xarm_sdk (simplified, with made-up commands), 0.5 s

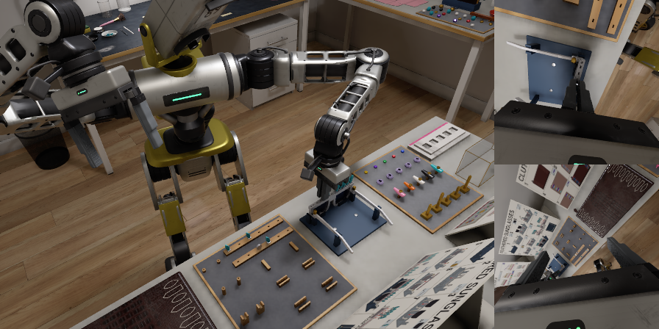R 429 -153 433, 40 19 -90, -36 -87 -34, 110. L 354 276 92, -1 0 -100, -96 -27 1, 4. Base. Camera 935 -95 799, -72 21 -66, 32 94 -5
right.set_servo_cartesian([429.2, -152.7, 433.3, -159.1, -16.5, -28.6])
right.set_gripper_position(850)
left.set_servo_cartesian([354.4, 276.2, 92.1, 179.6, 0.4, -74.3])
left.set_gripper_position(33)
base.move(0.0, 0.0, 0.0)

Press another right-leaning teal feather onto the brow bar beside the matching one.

right.set_servo_cartesian([430.5, -152.1, 433.2, -159.2, -16.4, -28.6])
left.set_servo_cartesian([353.9, 276.3, 92.0, 179.7, -0.1, -74.3])
left.set_gripper_position(140)
